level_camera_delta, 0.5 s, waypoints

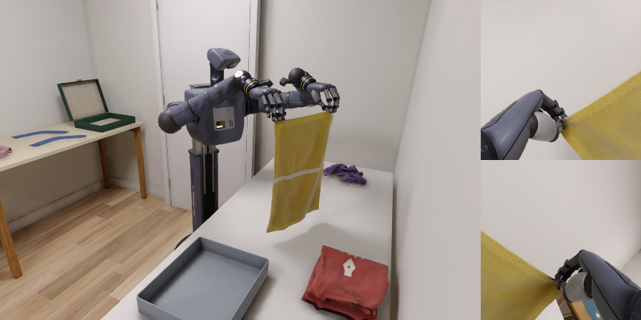R 132 240 1004, 32 82 -47, 46 -57 -68, 0, tips 14 47 121, 20 59 126, 4 59 126, -13 52 122, -28 54 110. L 333 240 1139, 32 82 -47, -46 57 68, 0, tips 16 -46 122, 21 -57 126, 4 -56 125, -13 -50 122, -28 -51 109. Base. Camera 742, 1 36 93, 100 -2 0

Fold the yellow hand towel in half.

R494539503502500502500t504520490i499482493m501490495r500500500l500500500 L495540504502500501500t503479489i498519492m501508496r500500500l500500500 B500500500
